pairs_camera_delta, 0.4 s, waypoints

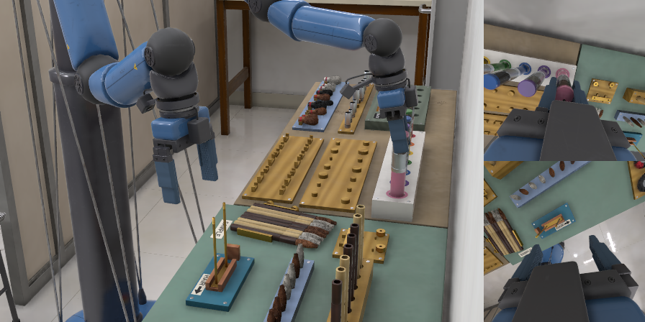R -85 39 1200, 12 94 32, -55 34 -76, 94. L 328 -36 1482, 24 92 32, -28 38 -88, 31. Base. Camera 704, -2 -92 -39

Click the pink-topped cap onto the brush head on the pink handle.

R: position x=+4 y=+3 z=-2 rotation rx=+0.1 ry=-0.1 rz=+0.2 | L: position x=+0 y=-5 z=-2 rotation rx=+0.5 ry=-0.5 rz=+1.2 grip=-30 | base forward=+0 left=+0 turn_left=+0.0
